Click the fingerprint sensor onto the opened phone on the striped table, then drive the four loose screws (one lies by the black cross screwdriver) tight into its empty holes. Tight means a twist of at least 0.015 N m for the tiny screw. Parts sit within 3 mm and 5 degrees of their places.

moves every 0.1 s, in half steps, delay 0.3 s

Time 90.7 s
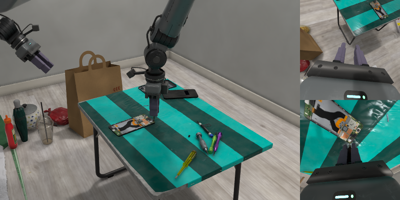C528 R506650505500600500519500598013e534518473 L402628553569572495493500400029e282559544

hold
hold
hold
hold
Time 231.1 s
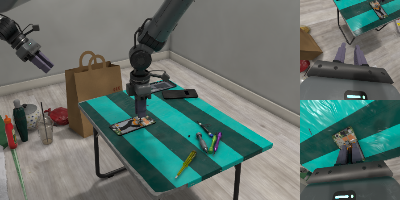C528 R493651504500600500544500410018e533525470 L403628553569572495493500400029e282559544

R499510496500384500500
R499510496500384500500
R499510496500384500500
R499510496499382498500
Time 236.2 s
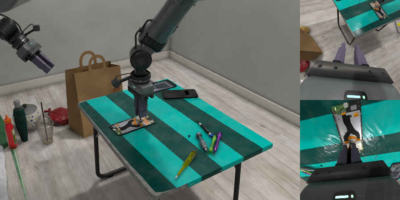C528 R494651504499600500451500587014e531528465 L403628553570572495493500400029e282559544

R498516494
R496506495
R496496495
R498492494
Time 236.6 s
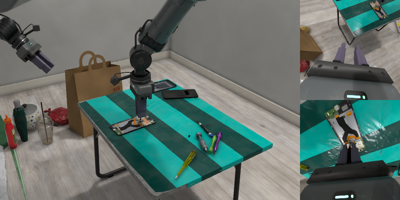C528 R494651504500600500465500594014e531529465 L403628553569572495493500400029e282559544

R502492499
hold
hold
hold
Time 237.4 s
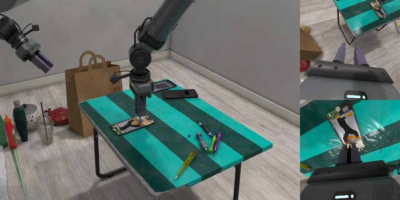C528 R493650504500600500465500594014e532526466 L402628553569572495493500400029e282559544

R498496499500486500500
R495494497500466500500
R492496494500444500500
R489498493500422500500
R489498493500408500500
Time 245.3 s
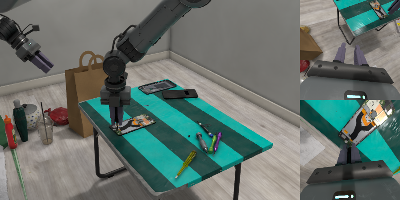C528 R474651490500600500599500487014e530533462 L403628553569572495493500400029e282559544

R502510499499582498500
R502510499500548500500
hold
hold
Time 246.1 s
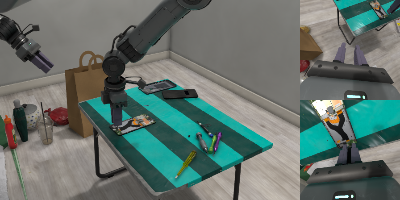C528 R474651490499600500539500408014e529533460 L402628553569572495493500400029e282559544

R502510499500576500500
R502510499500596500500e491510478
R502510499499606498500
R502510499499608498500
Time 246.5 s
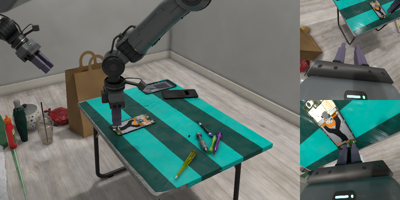C528 R473651490500600500514500401014e529534460 L402628553569572495493500400029e282559544

R502510499500608500500
R502510499500608500500
R501510498500608500500
R501510498498610499500
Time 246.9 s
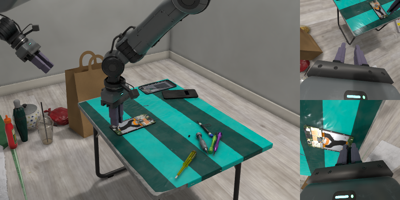C528 R473651490500600500439500420014e528535456 L402628553569572495493500400029e282559544

R501510498498610501500e476522457
R501510498500608500500
R501510498500608500500
R499510498500608500500
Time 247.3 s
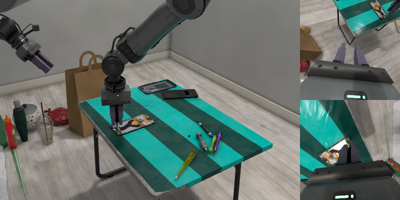C528 R474651490500600500400500491014e526536451 L402628553569572495493500400029e282559544

R499510498499608498500
R499510498498606501500
R499510498500586500500
R499510498500562500510e470516470
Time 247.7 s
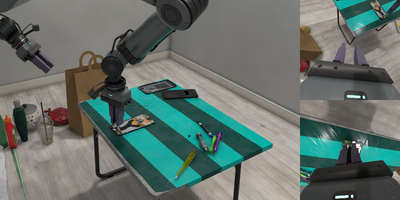C528 R474651490500600500425500566014e520540441 L403628553569572495493500400029e282559544

R499510498500534500504
hold
hold
hold
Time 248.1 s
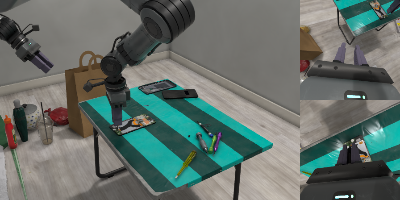C528 R474651490500600500472500596014e511545431 L402628553569572495493500400029e282559544

hold
R499510498500496500500
R499510496500476500500
R499510496498452501500
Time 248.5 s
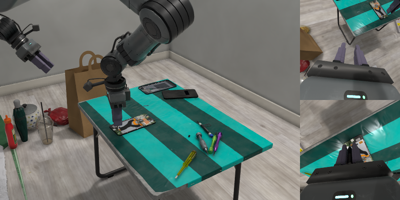C528 R474651490500600500474500597018e511545431 L403628553569572495493500400029e282559544

R499510498498424501500
R500510500500400500500
R500510500500388500500
R499510498500386500500
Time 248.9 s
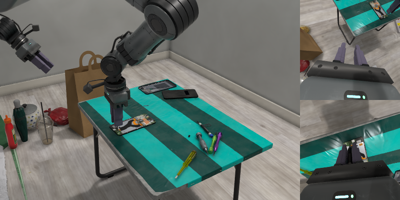C528 R474651490500600500450500587018e513544433 L402628553569572495493500400029e282559544

R499510496500388500500
R499510496500388500500
R499510498500388500500
R499510498500388500500
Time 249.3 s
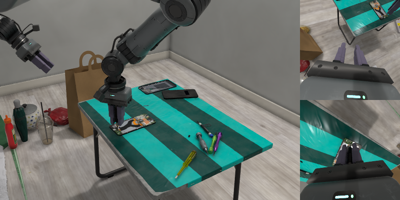C528 R474651490500600500402500521018e522539444 L403628553569572495493500400029e282559544

R499510498500388500500
R499510496499386498500
R499510498499388498500
R499510498498388501500
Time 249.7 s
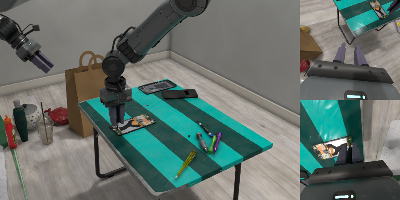C528 R474651490500600500420500440018e527535453 L403628553569572495493500400029e282559544

R499510498498388501500
R499510498500388500500
R499510498500388500500
R499510498500386500500
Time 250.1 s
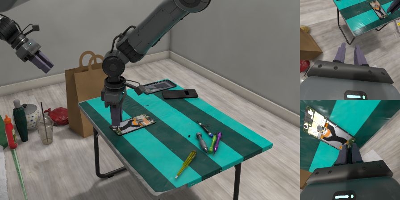C528 R474651490500600500492500400018e528534458 L403628553569572495493500400029e282559544

R499510498500388500500
R499510498500388500500
R499510498500388500500
R499510496500388500500
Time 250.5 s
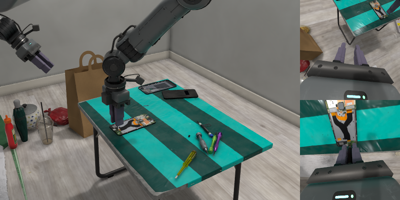C528 R474651490500600500570500429018e529533461 L403628553569572495493500400029e282559544

R499510496500386500500
R499510498500388500500
R499510498500388500500
R499510498500390500500
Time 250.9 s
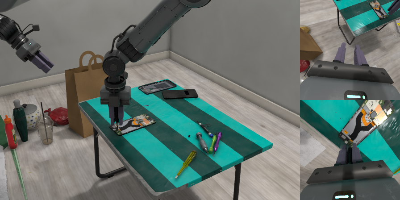C528 R474651490500600500600500506018e530532463 L403628553569572495493500400029e282559544

R500510500500410500500
R500510500500436500500
R499510498500466500500
hold
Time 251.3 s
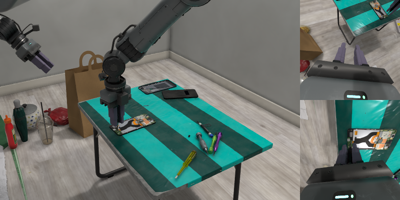C528 R474651490500600500563500577018e530532465 L403628553569572495493500400029e282559544

hold
hold
hold
R501510498
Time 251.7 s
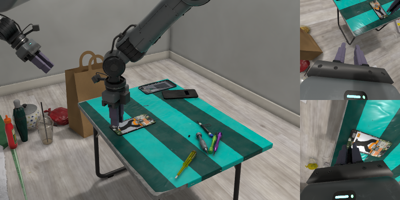C528 R474651490500600500545500589018e531532465 L403628553569572495493500400029e282559544

R501510498499500498482
hold
R498510499
hold
R499510498
hold
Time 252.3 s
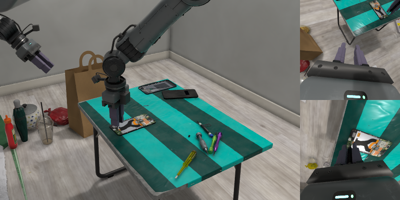C528 R474651490500600500545500589018e531532465 L403628553569572495493500400029e282559544

R499510496500504500500
R499510496500524500500
R499510498498548501500
R499510498498578501500
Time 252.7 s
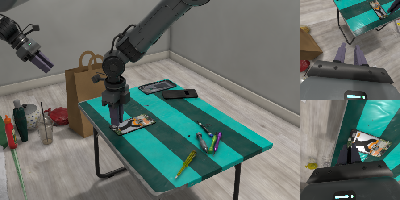C528 R474651490500600500545500589013e531532465 L403628553569572495493500400029e282559544

R499510496500602500500
R499510496500610500500
R499510498500612500500e495510485
R499510498498614501500e494512481
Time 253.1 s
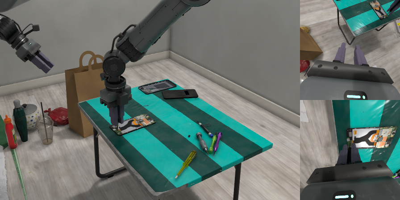C528 R474651490500600500580500560013e530532465 L403628553569572495493500400029e282559544

R499510498500614500500e493512485
R499510498500612500500
R499510498500612500500
R499510498498612501500
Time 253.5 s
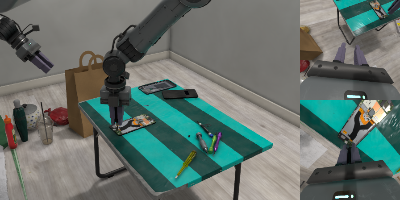C528 R474651490500600500598500479013e530532463 L403628553569572495493500400029e282559544

R499510498498612501500
R501510498499614498500
R501510498499614498500
R501510498500612500500
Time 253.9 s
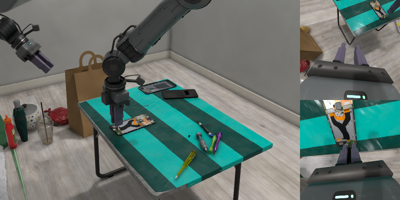C528 R474651490499600500549500413013e530533461 L403628553569572495493500400029e282559544

R501510498498612501500e488514474
R501510498498614501500
R501510498499612498500
R501510498499612498500
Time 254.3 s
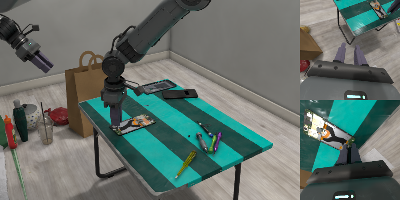C528 R474651490500600501466500406013e529533459 L402628553569572495493500400029e282559544

R501510498498612501500
R501510498498614501500
R501510498500614500500
R501510496500612500500
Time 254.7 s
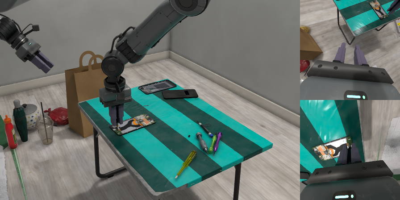C528 R474651490500600500407500463013e527535454 L402628553569572495493500400029e282559544

R501510496500612500500e464526444
R501510496498612499500e456534438
R501510496498610499500e453534443
R501510496500590500500e459524454
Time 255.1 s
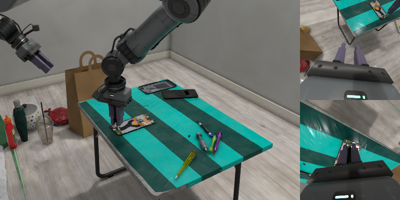C528 R474651490500600501411499546013e523537446 L403628553569572495493500400029e282559544

R501510496500564500510e469518466
R501510496500536500505
hold
hold
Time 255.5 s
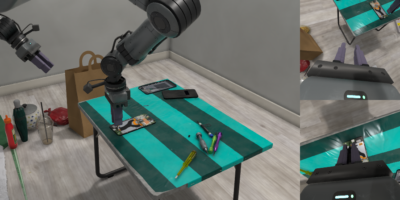C528 R474651490500600501465499594013e515543435 L402628553569572495493500400029e282559544

hold
hold
R498510499498496501500
R498510499498476501500
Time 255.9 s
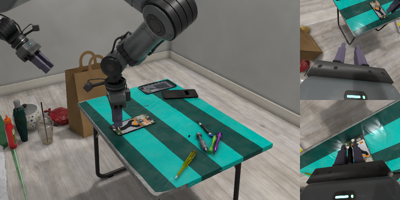C528 R474651490500600501474499597022e513544432 L403628553569572495493500400029e282559544

R499510498500452500500
R500510500500424500500
R499510498500400500500
R499510498500390500500
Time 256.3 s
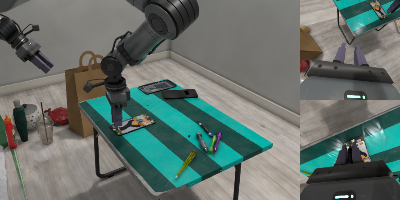C528 R474651490500600500462500592018e514543433 L402628553569572495493500400029e282559544

R499510498499386498500
R499510498499386498500
R499510496498388501500
R499510498498388501500
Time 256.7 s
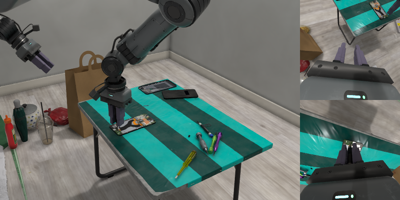C528 R474651490500600500409500542018e521539443 L403628553569572495493500400029e282559544

R499510498500388500500
R499510498500388500500
R499510498500388500500
R499510498500388500500
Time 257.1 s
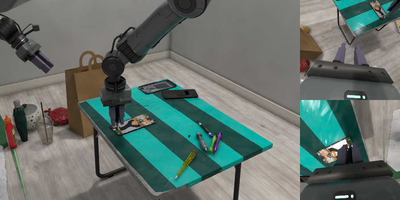C528 R474651490500600500409500458018e526536452 L403628553569572495493500400029e282559544

R499510496500388500500
R499510498500388500500
R499510498500386500500
R499510498500386500500
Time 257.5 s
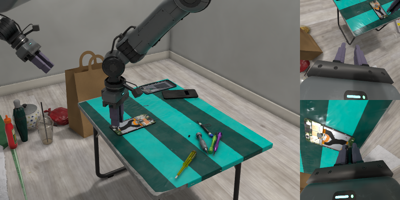C528 R474651490500600500471500404018e528534457 L403628553569572495493500400029e282559544

R499510498499388498500
R499510498499388498500
R499510498500388500500
R499510498500388500500
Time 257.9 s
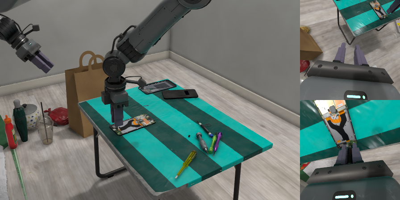C528 R474651490500600500554501416018e530533461 L403628553569572495493500400029e282559544

R499510498500388500500
R499510498500388500500
R499510498499388498500
R499510498499388498500
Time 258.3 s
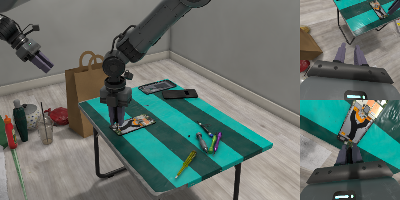C528 R474651490500600500599500485018e530532463 L403628553569572495493500400029e282559544

R499510498500390500500
R499510498500410500500
R500510500500436500500
R499510498498466501500
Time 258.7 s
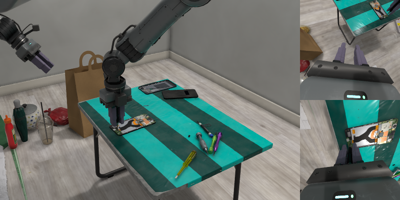C528 R474651490500600500576500564018e530532464 L403628553569572495493500400029e282559544

hold
R500510500500498500500
hold
R499510498
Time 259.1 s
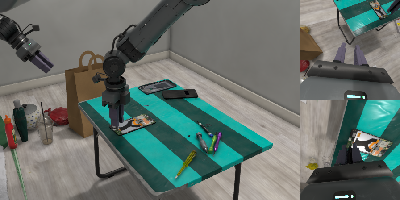C528 R474651490500600500545500589018e531532465 L403628553569572495493500400029e282559544

hold
hold
R498510499500500500482
hold
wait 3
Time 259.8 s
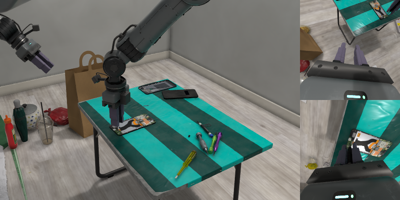C528 R474651490500600500545500589018e531532465 L403628553569572495493500400029e282559544

hold
R499510498500514500500
R499510496500536500500
R499510496498564499500
R499510498498592501500
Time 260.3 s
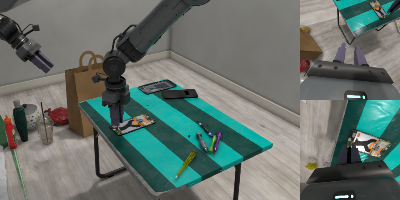C528 R474651490500600500545500589013e531532465 L403628553569572495493500400029e282559544

R499510498500606500500
R499510498500612500500
R499510498500614500500e493512483
R499510498498612501500
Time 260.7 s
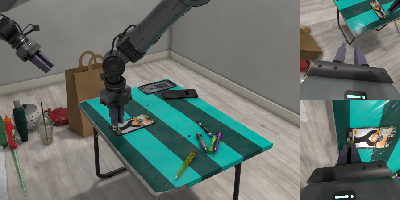C528 R474651490500600500580500560013e531532465 L403628553569572495493500400029e282559544

R499510498498612501500
R499510498500612500500
R499510498499614498500
R499510498499614498500
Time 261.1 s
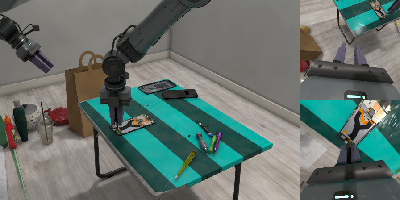C528 R474651490500600500598500480013e530532463 L403628553569572495493500400029e282559544

R499510498500614500500
R501510498500614500500
R501510498498612501500
R501510498498612501500e490512476
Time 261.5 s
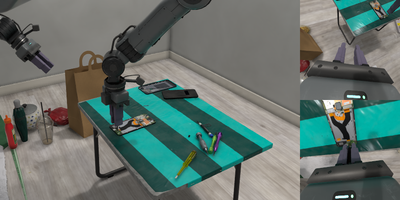C528 R474651490500600500549500413013e529533461 L402628553569572495493500400029e282559544

R501510498500614500500
R501510498499614498500
R501510498498612499500
R501510498498612501500
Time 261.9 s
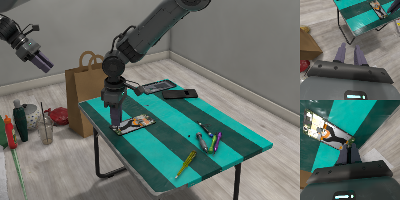C528 R474651490499600500466500406013e529534458 L402628553569572495493500400029e282559544

R501510498500612500500
R501510496500614500500
R501510496500614500500e475520451
R501510496498612501500e467526447
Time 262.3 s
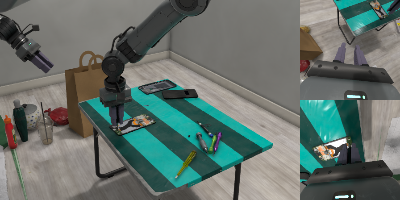C528 R474651490500600500407500464013e527535453 L402628553569572495493500400029e282559544

R499510496498612501500e465528448
R499510496500612500500e460526445
R499510496500600500500
R499510496498578501500
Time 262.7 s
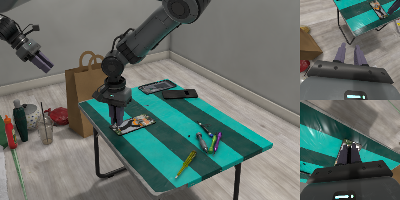C528 R474651490500600500412500547013e522538445 L403628553569572495493500400029e282559544

R499510496498550501510
R499510496500522500505
hold
hold
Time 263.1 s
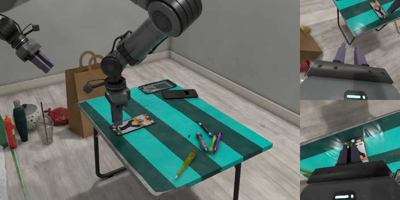C528 R474651490500600500465500594013e515543435 L403628553569572495493500400029e282559544

hold
hold
R499510498498488501500
R500510500498466501500
